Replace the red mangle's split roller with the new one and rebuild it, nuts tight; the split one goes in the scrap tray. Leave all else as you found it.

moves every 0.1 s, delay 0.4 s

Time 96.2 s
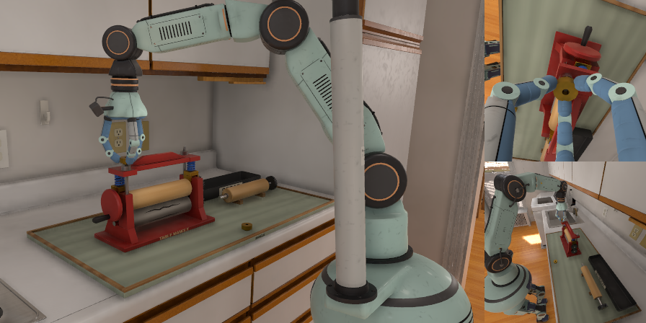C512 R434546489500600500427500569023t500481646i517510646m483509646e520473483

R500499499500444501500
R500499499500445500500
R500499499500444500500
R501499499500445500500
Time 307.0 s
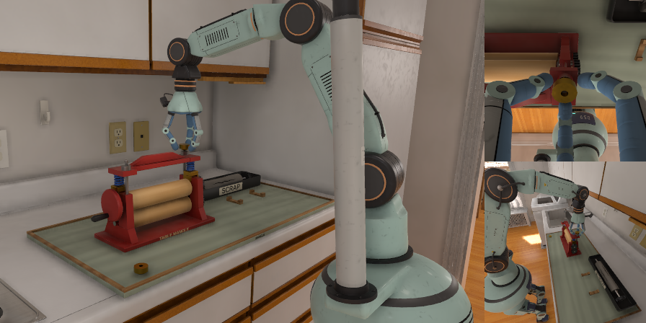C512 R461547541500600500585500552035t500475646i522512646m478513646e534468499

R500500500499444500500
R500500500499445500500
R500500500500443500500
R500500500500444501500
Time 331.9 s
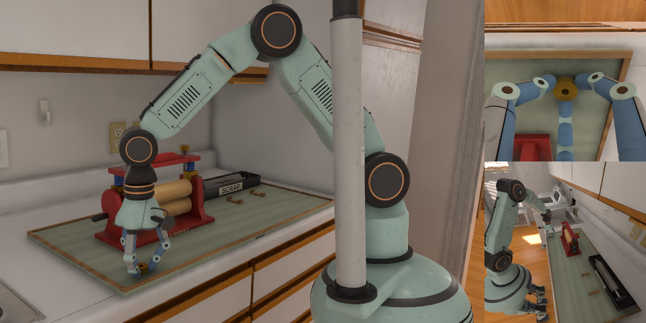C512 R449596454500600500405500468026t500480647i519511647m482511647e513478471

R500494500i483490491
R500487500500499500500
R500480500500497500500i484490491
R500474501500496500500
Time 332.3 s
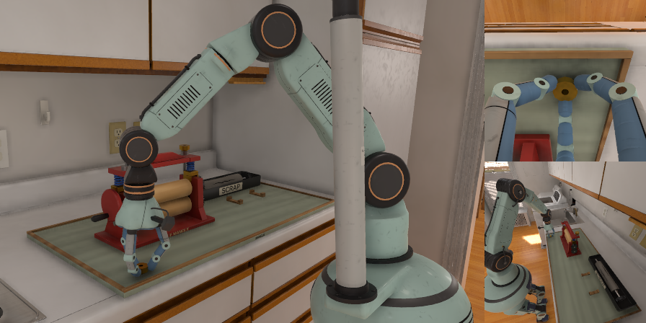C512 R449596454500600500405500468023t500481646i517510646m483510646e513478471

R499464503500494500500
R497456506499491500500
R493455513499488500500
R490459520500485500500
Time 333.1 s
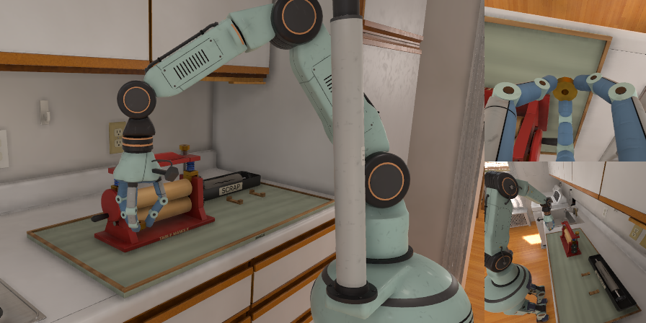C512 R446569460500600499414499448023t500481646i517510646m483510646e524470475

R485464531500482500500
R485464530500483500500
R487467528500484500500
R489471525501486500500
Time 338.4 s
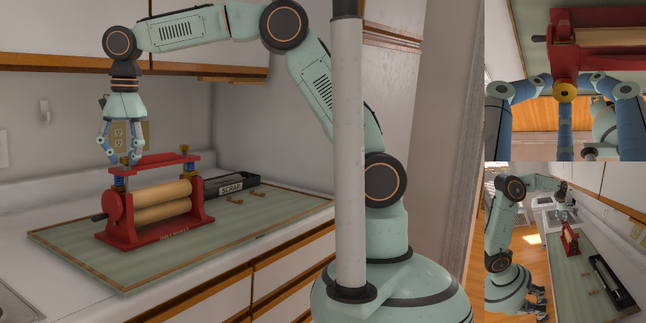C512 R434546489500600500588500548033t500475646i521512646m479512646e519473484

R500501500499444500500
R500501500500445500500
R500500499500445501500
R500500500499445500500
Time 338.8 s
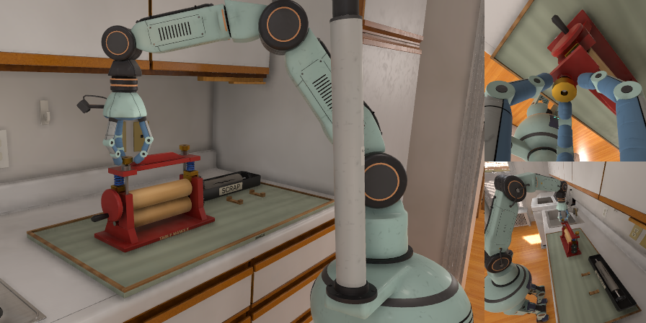C512 R434546489500600500523500597034t500475646i522513646m479512646e519473484

R500500500499444500500
R500501500500443500500
R500500500500444500500
R500500500500445500500
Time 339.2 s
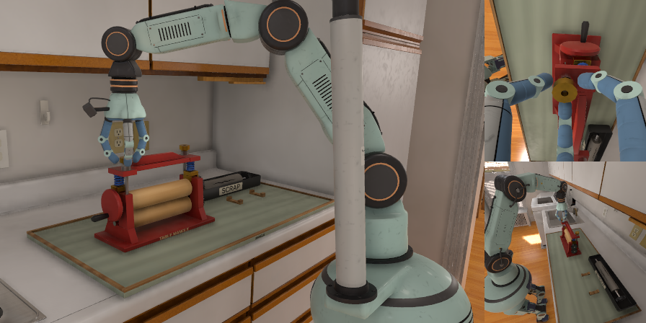C512 R434546488500600500444500583034t500475646i522513646m479512646e519473484

R500501500499445500500
R500500500499444500500
R500500500500445500500
R500500500500444501500
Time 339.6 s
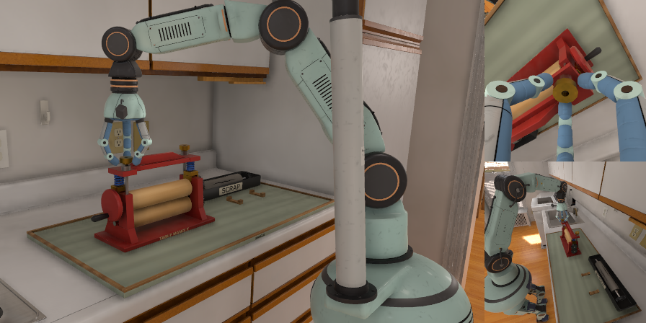C512 R434547489500600500401500513034t500475646i522513646m479512646e519473483

R500500500500444500500
R500500500500444500500
R500500499499445500500
R500500500499444500500
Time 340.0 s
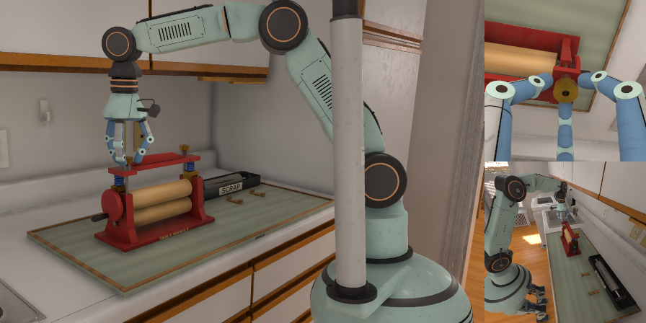C512 R434547489500600500423500436034t500475646i522513646m478512646e519473483

R500500500500444500500
R500500500500444501500
R500500500500445501500
R500500500500445500500t500505500i497498500m504498500
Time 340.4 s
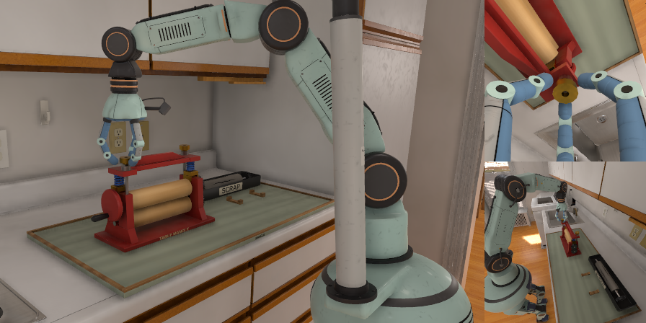C512 R434547488500600500496500400034t500475646i522513646m478512646e519473484

R500500500500445500500
R500500500500456500500m504498500
R500500500500478500500t500505500i497498500m504498500
Rt500499500i497498501m500500501
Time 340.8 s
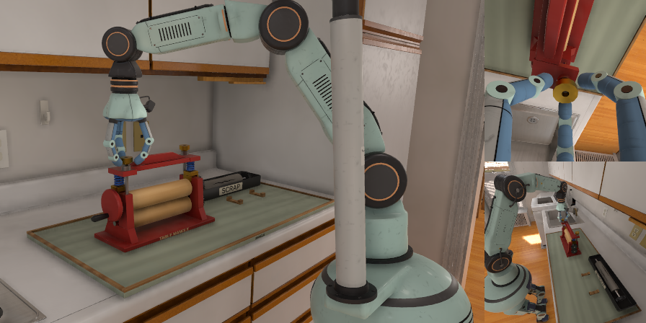C512 R434547489500600500572500430034t500475646i522513646m479512646e519473483

Ri497498501m500501500
Rt500504498i498499499m505497498
R500500500500513500500t500511496i492496495m511493494
R500500500500535500500t500513495i488494493m514492493
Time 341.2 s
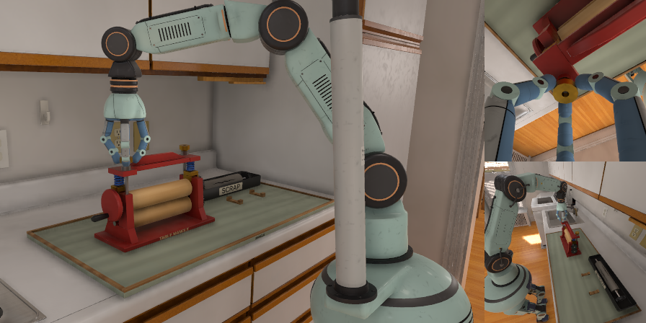C512 R433547488500600500596500474026t500479647i519511646m482510647e519473483

R500500500500550500500t500511496
R500500500500555500500t500511496i487494494m513491493
R500500500500556500500t500512495i485493493m515490492
R500500500500556500500t500513494i483492492m516489491
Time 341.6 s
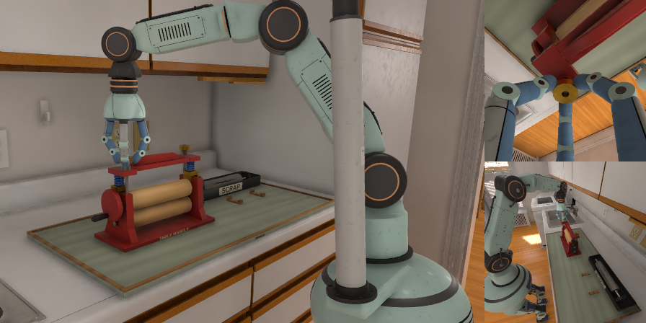C512 R433547488500600500588500452024t500481646i518509646m483511646e519473483

R500500499500555500500t500514494i482492491m517488490
R500499499500556499500
R500500499500556499500i482493491
R500500500500556500500
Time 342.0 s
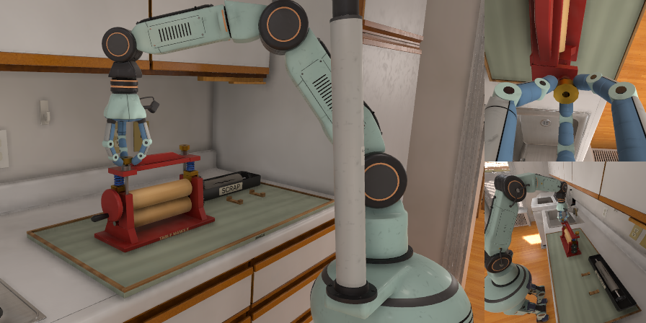C512 R434547489500600500523500403023t500481646i518509646m484511646e519473484

R500499500501556500500
R499500500500556500500
R499500500500556500500
R499500500500556500500
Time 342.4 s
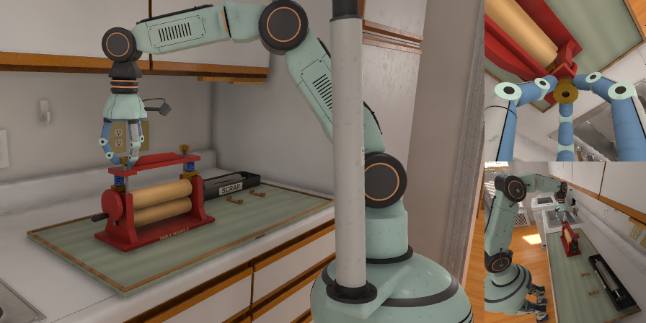C512 R434547489500600500444500417023t500481646i518509646m484511646e520473484

R499500500500556500500
R499500500500555500500t500514493i482494491
R499500500500556500500
R499500500500557500500
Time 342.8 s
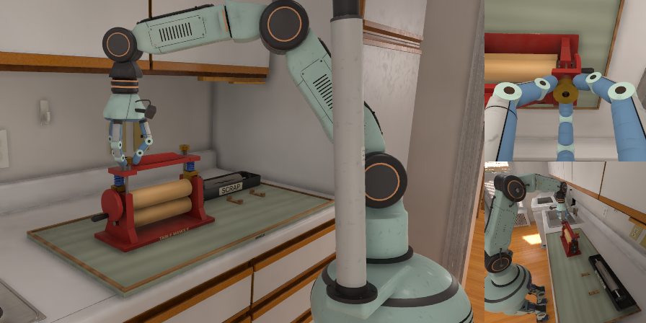C512 R434547488500600500401500487023t500481647i518509646m484510646e519473483

R499500501500557500500
R499499501500556500500
R499499501500555500500
R500500501501556500500i483495492
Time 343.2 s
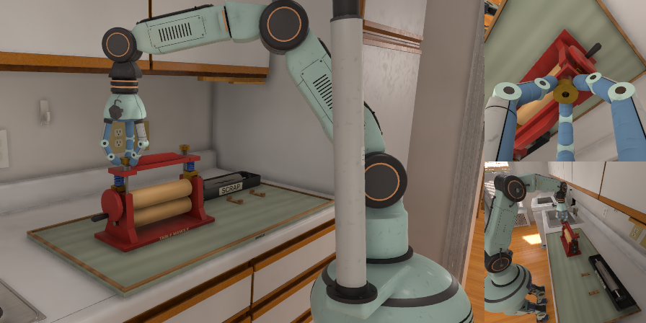C512 R434547488500600500423500564023t500481646i517509646m483510646e519473483

R500500501501556500500
R500500501500557500500
R500500501500556500500
R500499501500555500500
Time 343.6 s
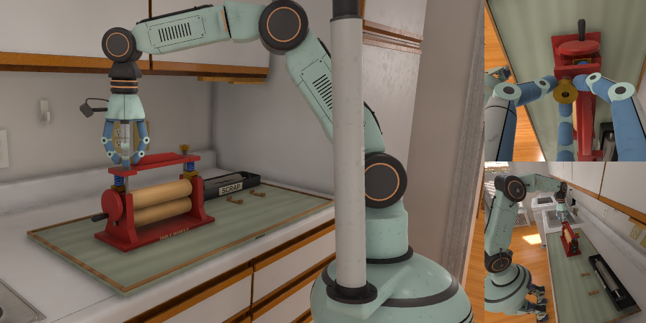C512 R434547488500600500496500600023t500481646i517509646m483510646e519473483

R500499501500556499500t500507497i491497497m509494496
R501500500500556499500t500499500i500499500m501500500
R501500500501544500500t500498500i502501500m498501500
R500500500501522500500t500496500i503502500m497502500
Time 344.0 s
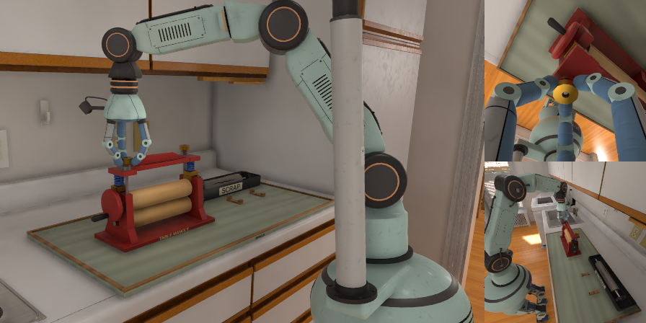C512 R433547488500600500564500577023t500481646i517510646m483510646e519473484

R500500500i503503500m497501500
hold
Rt500498500i501501500m498500500
R500500500500487500500
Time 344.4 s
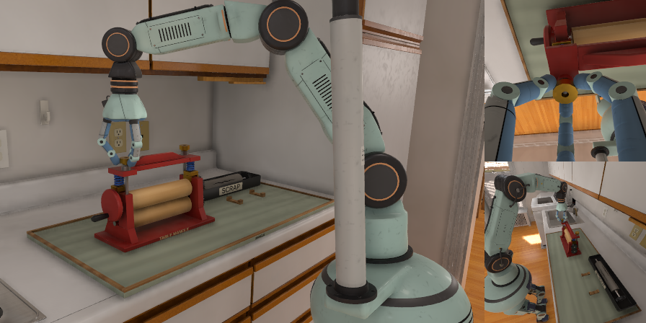C512 R434547489500600500599500517028t500478647i520510646m481512647e519473483

R500500500500465500500
R500500500499450500500t500499500
R500500500499445500500i501501500
R500500500500445500500
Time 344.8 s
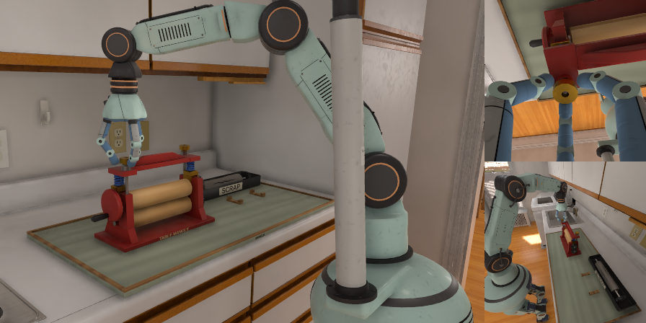C512 R434547489500600500597500524033t500476646i521512646m479512647e519473483

R500500500500445501500
R500500500499444500500
R500500500499444500500
R500500500500445500500
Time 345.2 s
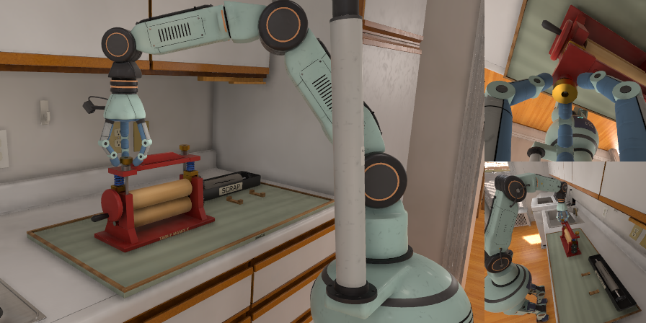C512 R434547489500600500552500585034t500475647i522513646m479512647e519473483

R500500500500444501500
R500500500499443500500
R500500500500445500500
R500500500500445500500
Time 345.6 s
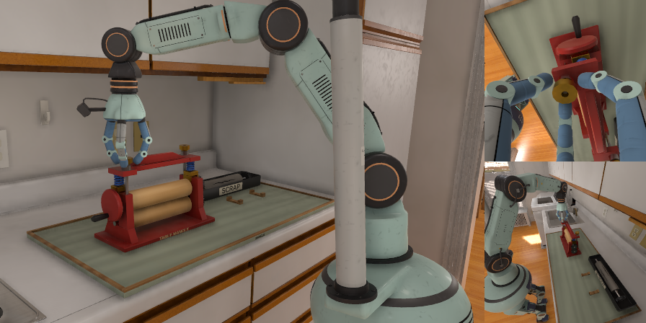C512 R434547489500600500482500598035t500475647i522513646m479512647e519473484

R500500500500444500500
R500500500499444500500
R500500500499444500500
R500500500500444500500
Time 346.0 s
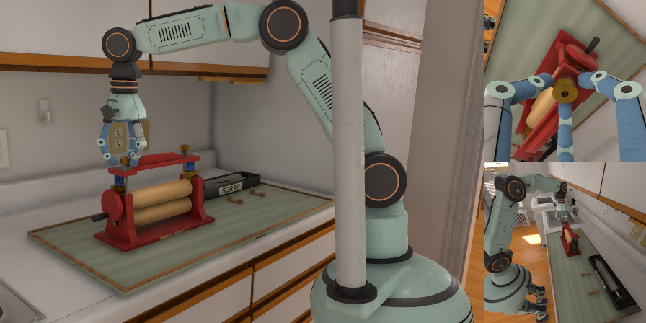C512 R434547488500600500410500544035t500475647i522513646m479512647e519473483

R500500500500445500500
R500500500500445500500
R500500500500445500500
R500500500499444500500
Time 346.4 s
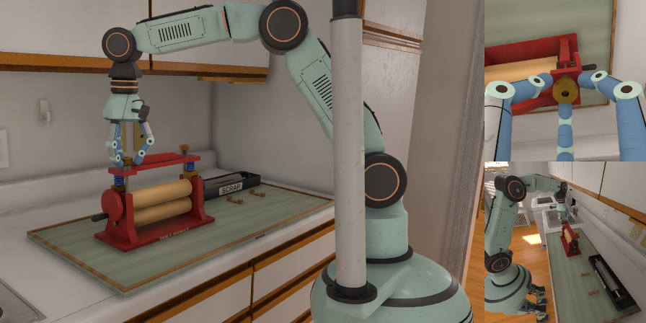C512 R434547489500600500408500462035t500475647i522513646m479512647e519473483

R500500500499444500500
R500500500500445501500
R500500500500445501500
R500500500500444500500
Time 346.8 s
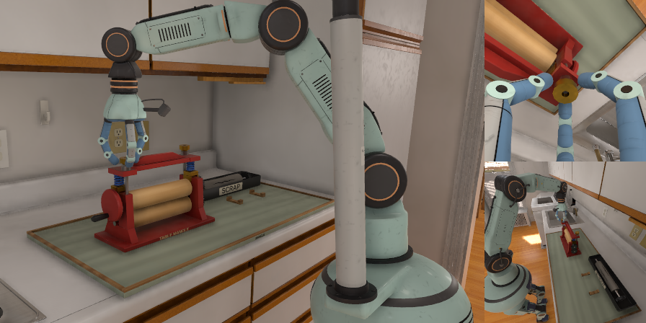C512 R434547488500600500466500406035t500475647i522513646m479512647e519473484

R500500500500444500500
R500500500500444500500t500505500i496498500m505497500
R500500500499444500500
R500500500499457500500t500505500i496498500m505497500
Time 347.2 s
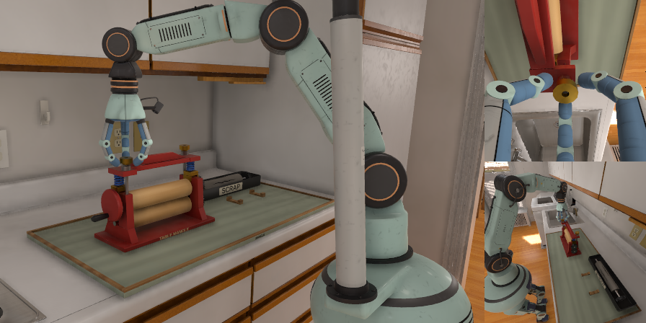C512 R434547489500600500547500412035t500475647i522513646m479512647e519473483

R500500500500479500500i496498500
Rt500499500i496498500m501500499
Rt500501500i500499500m503499499
Rt500507497i493496497m510496496
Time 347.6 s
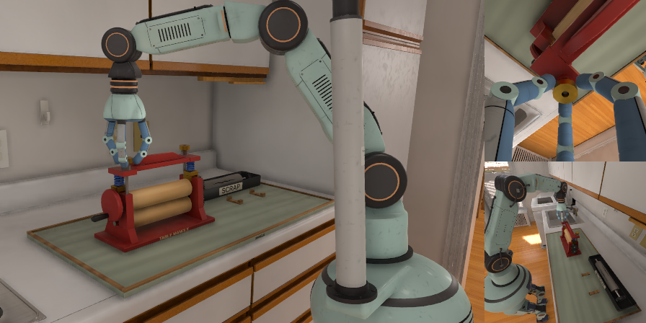C512 R434547489500600500595500469027t500479647i519511646m481510647e519473484

R500500500500513500500t500510496i491495495m513494494
R500500500500535500500t500511495i489494494m514494493
R500500500500550500500i488494494m514493494
R500499500501555500500t500511495i487494493m514492493
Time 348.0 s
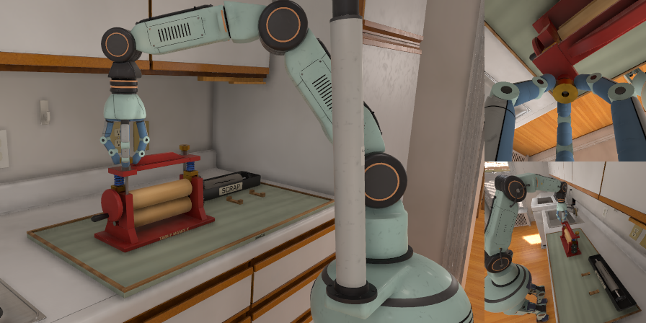C512 R434547488500600500596500474025t500479647i518510647m482509647e519473483

R501499500501556500500t500512495i485493492m515491492
R501500500500555500500t500513494i483492491m517490490
R500499500500555500500t500514494i483491491m518490490
R500499500500555500500
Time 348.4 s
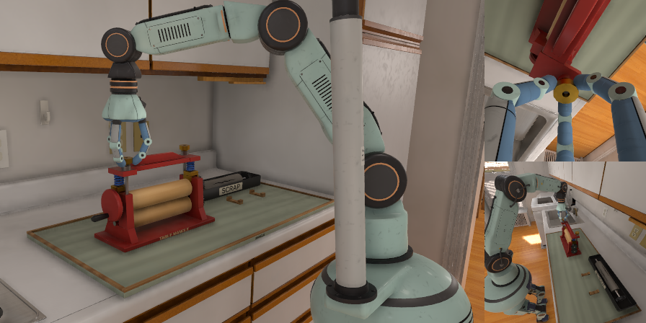C512 R433547488500600500561500420023t500480646i518510646m483509647e519473483

R500499500500556500500
R501499500500556499500
R500499500500555499500
R500499499500556500500
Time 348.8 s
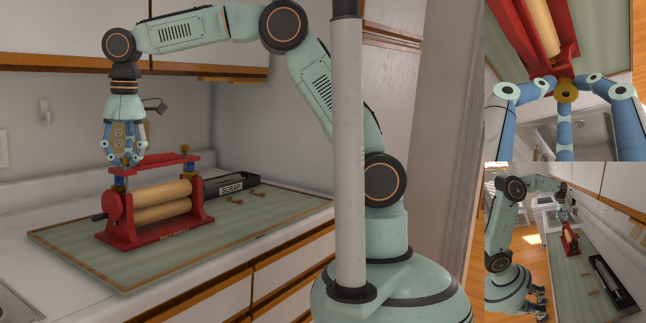C512 R433547489500600500482500402023t500480646i518510646m483508646e519473484

R500499499501556500500
R500500499500556500500
R500500499500557500500
R500499499500556500500
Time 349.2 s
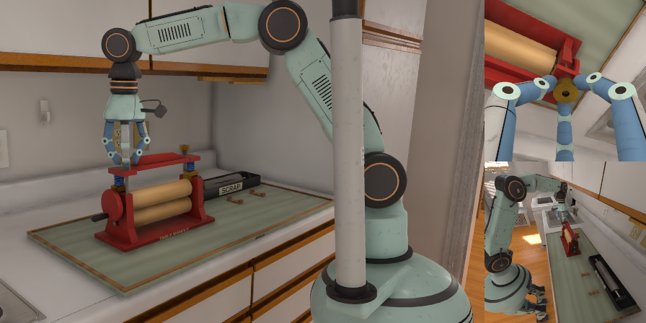C512 R433547489500600500415500447023t500480646i518509646m484508646e519473484

R500499499500555499500
R500499499500556500500
R499499500500555500500
R499499500500556500500
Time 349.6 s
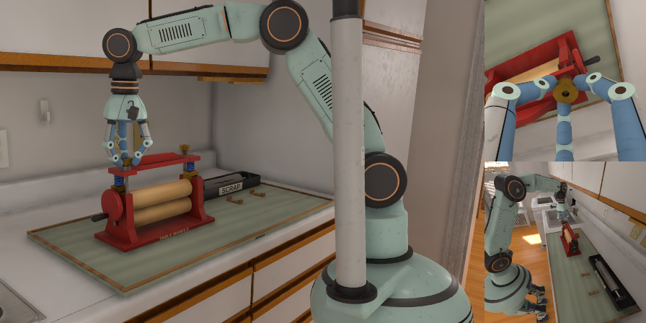C512 R434547489500600500404500528023t500480646i517509646m483508646e519473483

R499500500500556500500
R499499500501556500500
R499499500501556500500
R499500500500555500500
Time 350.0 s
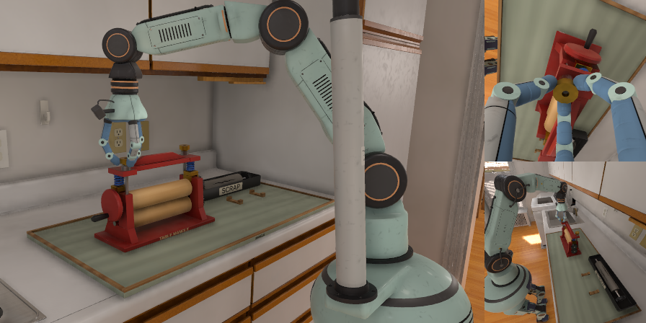C512 R434547488500600500456500590023t500480646i517510646m483508646e519473484

R499499500500555500500
R499499501500556500500
R499500501501556500500t500507497i491495496m509495496
R500500501501556500500t500499500i500499500m501500500
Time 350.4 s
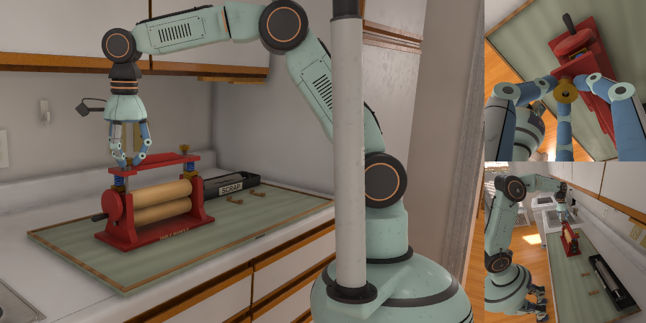C512 R434547488500600500537500593023t500481646i517510646m483508646e519473483

R500499501500544500500t500498500i502501500m498501500
R500500501500522500500t500496500i503502500m497502500
Ri503503500m497501500
Ri502501500
